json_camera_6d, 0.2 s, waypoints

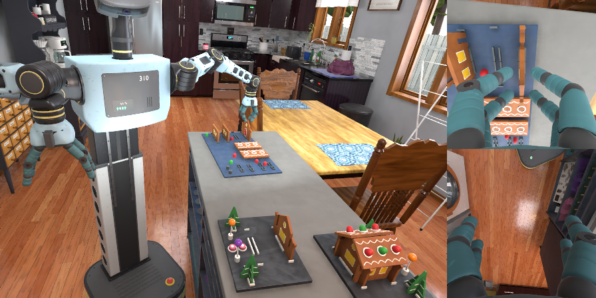R -385 57 652, -8 90 43, 93 -9 35, 112, tips 19 -66 131, 19 66 131, -19 66 131, -19 -66 131. L 142 -179 1615, -8 90 43, 96 -5 28, 22, tips 19 19 131, 19 -19 131, -19 -19 131, -19 19 131. Base. Camera 653, 8 -90 -43
{"right": {"position": [-0.385, 0.057, 0.652], "rotation": [-0.355, -0.431, 0.830, 0.932, -0.088, 0.353], "gripper": 0.112, "thumb": [0.019, -0.066, 0.131], "index": [0.019, 0.066, 0.131], "middle": [-0.019, 0.066, 0.131], "ring": [-0.019, -0.066, 0.131]}, "left": {"position": [0.142, -0.179, 1.615], "rotation": [-0.272, -0.436, 0.858, 0.959, -0.052, 0.278], "gripper": 0.022, "thumb": [0.019, 0.019, 0.131], "index": [0.019, -0.019, 0.131], "middle": [-0.019, -0.019, 0.131], "ring": [-0.019, 0.019, 0.131]}, "base": [0.000, 0.000, 0.000]}

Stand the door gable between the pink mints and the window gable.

{"right": {"position": [-0.385, 0.057, 0.653], "rotation": [-0.355, -0.431, 0.830, 0.932, -0.089, 0.352], "gripper": 0.112, "thumb": [0.019, -0.066, 0.131], "index": [0.019, 0.066, 0.131], "middle": [-0.019, 0.066, 0.131], "ring": [-0.019, -0.066, 0.131]}, "left": {"position": [0.141, -0.158, 1.624], "rotation": [-0.271, -0.437, 0.858, 0.959, -0.051, 0.277], "gripper": 0.022, "thumb": [0.019, 0.020, 0.131], "index": [0.019, -0.019, 0.131], "middle": [-0.019, -0.019, 0.131], "ring": [-0.019, 0.019, 0.131]}, "base": [0.000, 0.000, 0.000]}
